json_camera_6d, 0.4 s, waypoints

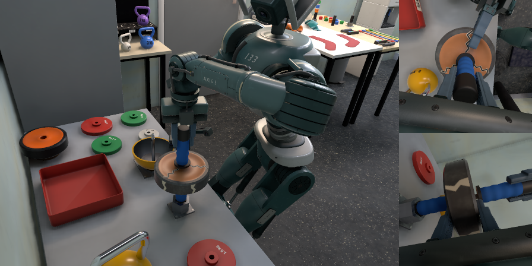R -50 81 922, 2 55 -84, 6 -84 -55, 40. L -44 22 826, -6 84 55, 98 -6 20, 32. Base. Camera 1507, 6 -83 -55
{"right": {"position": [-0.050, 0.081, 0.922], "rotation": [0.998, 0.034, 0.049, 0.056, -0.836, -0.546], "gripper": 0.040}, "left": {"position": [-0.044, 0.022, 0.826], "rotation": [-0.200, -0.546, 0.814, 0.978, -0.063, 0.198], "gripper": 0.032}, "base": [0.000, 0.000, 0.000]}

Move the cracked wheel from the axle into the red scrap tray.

{"right": {"position": [-0.051, 0.082, 0.924], "rotation": [0.998, 0.035, 0.050, 0.057, -0.834, -0.549], "gripper": 0.000}, "left": {"position": [-0.044, 0.019, 0.824], "rotation": [-0.322, -0.533, 0.782, 0.945, -0.132, 0.300], "gripper": 0.000}, "base": [0.000, 0.000, 0.000]}
